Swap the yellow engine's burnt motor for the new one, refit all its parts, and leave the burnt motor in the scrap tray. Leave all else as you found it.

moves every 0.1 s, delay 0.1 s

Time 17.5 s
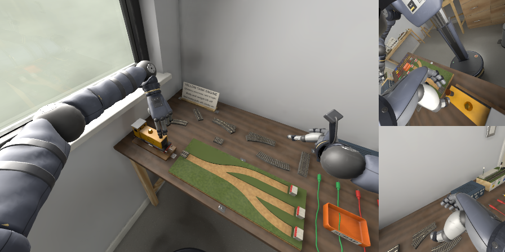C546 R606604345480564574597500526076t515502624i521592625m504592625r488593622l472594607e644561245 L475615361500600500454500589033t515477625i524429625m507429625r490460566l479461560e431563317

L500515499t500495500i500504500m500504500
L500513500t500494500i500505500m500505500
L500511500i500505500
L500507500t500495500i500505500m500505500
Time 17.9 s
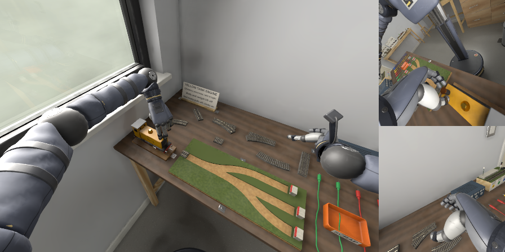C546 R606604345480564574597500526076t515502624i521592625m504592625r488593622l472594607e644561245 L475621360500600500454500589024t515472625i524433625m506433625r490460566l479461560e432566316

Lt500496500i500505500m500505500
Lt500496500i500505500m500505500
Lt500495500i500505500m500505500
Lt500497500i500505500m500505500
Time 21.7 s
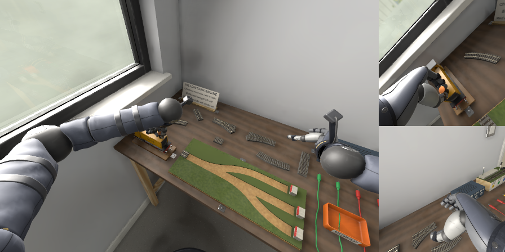C546 R606604345480564574597500526076t515502624i521592625m504592625r488593622l472594607e644561245 L475622360501600500582499442007t515465624i524443625m506444625r490457556l478458551e422574312

L500500501499446501500e538465515
L499500501499447501500t504481494i498511496m499508497e535473510
L499500501500464501500t502492498i499505499m500503499e521485504
L499500501500486500500t500501500i500499500m500499500
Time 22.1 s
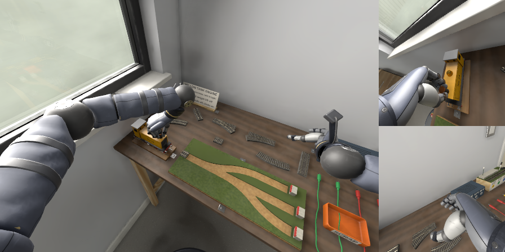C546 R606604345480564574597500526076t515502624i521592625m504592625r488593622l472594607e644561245 L475623360500600500598500520007t515465624i524443625m506444625r490457556l478458551e438561318

L499500500t500502500i500498500m500498500
Lt501503500i500497500m500497500
Lt501503500i500496500m500495500
Lt501505500i500494500m500493500r500502504l500501503
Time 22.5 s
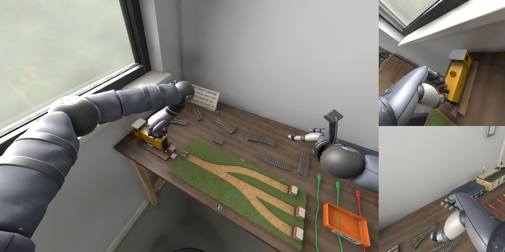C546 R606604345480564574597500526076t515502624i521592625m504592625r488593622l472594607e644561245 L475622360500600500595500532012t514468625i524441626m506442625r490457556l478458551e440560319

Lt500503500r500501503
Lr500502507l501502506
Lr500501504l500501503
Li499500500r500500504
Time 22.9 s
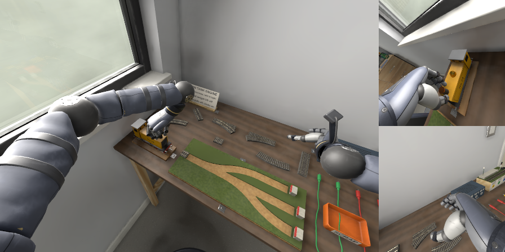C546 R606604345480564574597500526076t515502624i521592625m504592625r488593622l472594607e644561245 L475622360500600500595500532022t515472624i524435626m506435625r490458560l478460554e440560319

Lr500500502l500500502
Lr500500502
Lr500500502
Lr500500502l501500502
Lr500501501
Lr500501501
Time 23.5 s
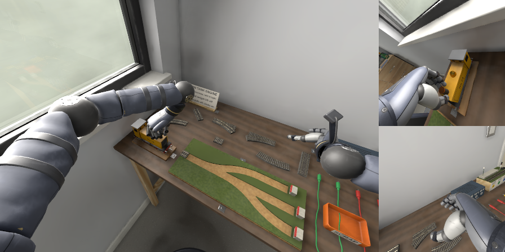C546 R606604345480564574597500526076t515502624i521592625m504592625r488593622l472594607e644561245 L475622360500600500595500532022t515472625i523435626m506435625r490459565l479461559e440560319

L500500500500501500500e500495500
L500500500500518500500e493489500
L500499501500540500500
L499499500500551500500
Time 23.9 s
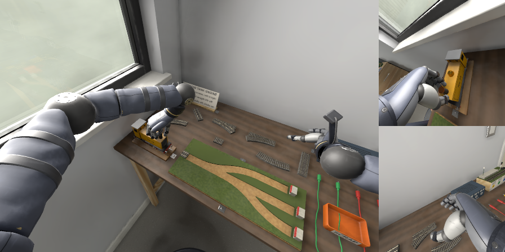C546 R606605345480564574597500526076t515502624i521592625m504592625r488593622l472594607e644561245 L475623360500600500599500512022t515472625i523435626m506435625r490460566l479461559e439557318

L499499499500553500500e467483494
L499500499500554500500
L500500500500554500500e463484488
L500500500500553500500
